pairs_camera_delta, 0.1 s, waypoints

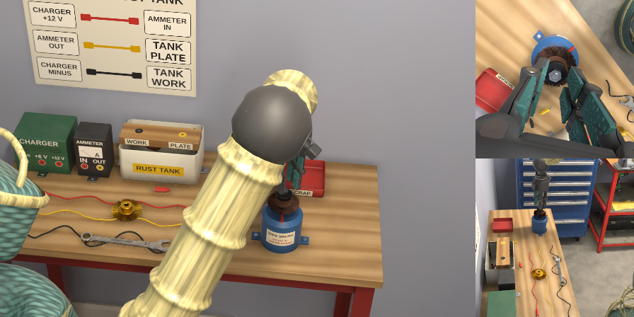R 107 46 1763, -3 77 63, -92 23 -33, 27. Camera 2111, 3 -78 -63

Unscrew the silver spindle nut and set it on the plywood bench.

position x=-2 y=+17 z=+14 rotation rx=-0.2 ry=+4.3 rz=+3.5
